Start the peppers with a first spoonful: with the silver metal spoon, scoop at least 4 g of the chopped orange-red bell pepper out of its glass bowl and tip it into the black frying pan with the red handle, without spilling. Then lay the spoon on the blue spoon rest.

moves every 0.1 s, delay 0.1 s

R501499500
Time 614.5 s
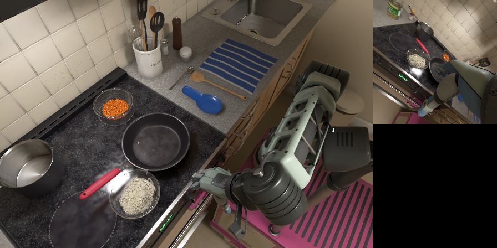C555 R514648301499600500421500562080t513490603i518589604m503590605r489590602l476588586e593624371

R500500503
R500502509t500501500i500499500m500499500r500499500
R498504520499501499500t500509501i500491501m500491500r500491500l500493504
R496507532499501498500t500511501i500486501m500488500r500488500l500491504
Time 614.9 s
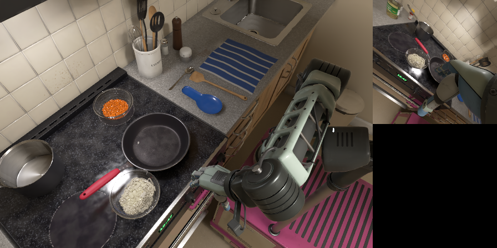C555 R514649305500600499422501562080t513492604i518586605m503587605r489587602l476586587e595623374

R495509541499501498500t500514501i500487501m500488500r500489500l501491504
R495510547499501498500t500513500i500488500m500488500r500488500l501492503
R495510550498501498500t500512500i500489500m500488500r500488500l500488502
R494511552498501498500t500512500i500490500m500488500r500488500l500485501
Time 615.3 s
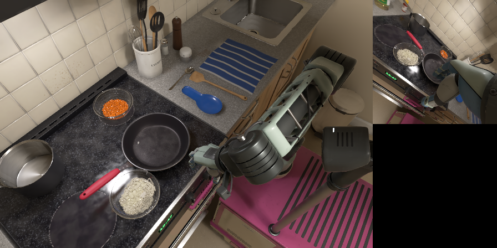C555 R511654325503600497423505563048t513509605i518569606m503571605r490571602l477573592e603621386

R494511550499501498500t500511500i500489500m500488500r500488500l500488500
R494510549499501498500t500509500i500494500m500495500r500495500l500497500
R494510550499501497500t500503500i500495500m500495500r500495500l500496500
R493510551499501497500i500498500m500499500r500497500
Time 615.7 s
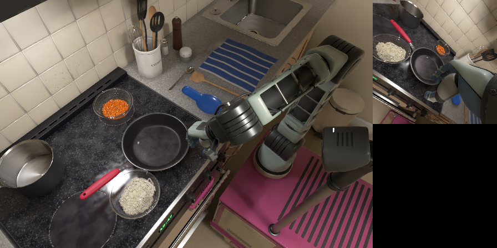C555 R508659347507600495424509564028t513519605i518559606m503561605r490561602l477563592e611621395

R493510550499501498500t501510497i500492498m500495499
R494511552498501498500t500501500i500499500m500499500
R494511551498501498500t501512497i500494498m500496499e510501514
R493510549499501498500t499497501i500503500m500500501
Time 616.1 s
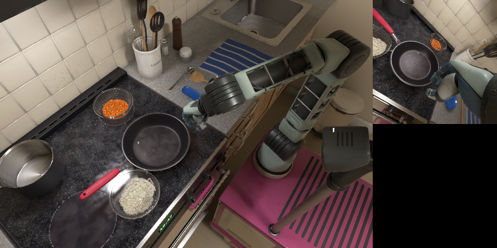C555 R506664370511599492425513565019t513524604i518555605m503558605r490558602l477560592e617622401

R493511550499501498500i500503500
R494511551499502498500m500501500
R494511549i500502501
R493512550499501498500t500499500
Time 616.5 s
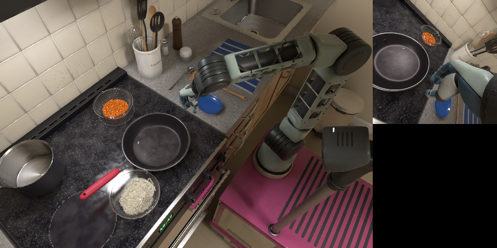C555 R503669392513599490427517566023t512522604i518558605m503557605r490558602l477560592e619622403

R493512550499501498500
R493513550499501498500
R494514551499501498500
R494514549
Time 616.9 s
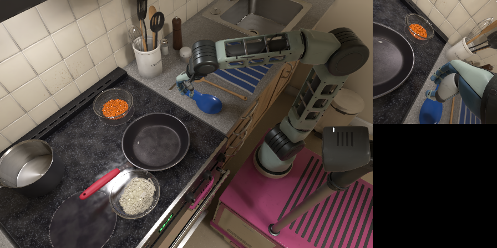C555 R500675414517598488428521566023t512521604i518558606m503557605r490558602l477560592e617622402

R494515548499501499500
R494516547499501498500
R494517546
R494518546500501499500
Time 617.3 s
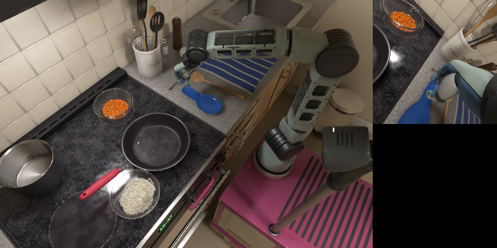C555 R497683435519597486429524567024t512521604i518558606m503558605r490558602l477560592e609621399

R494522546
R494525543500501499500
R496526539
R497525532e468504492
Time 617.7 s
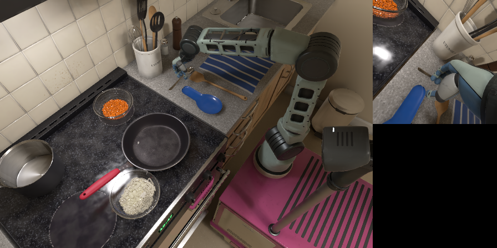C555 R494694454521597485431525567024t512521604i518558606m503558605r490558602l477560592e595622396

R498521524500500500500e473504494
R498514514500500500500
R500507508
R500502502
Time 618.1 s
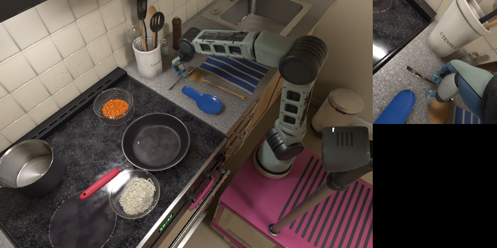C555 R494701462521597485431526567024t512521604i518558606m503558605r490558602l477560592e586623395

hold
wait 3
R501498498
R501497498
hold
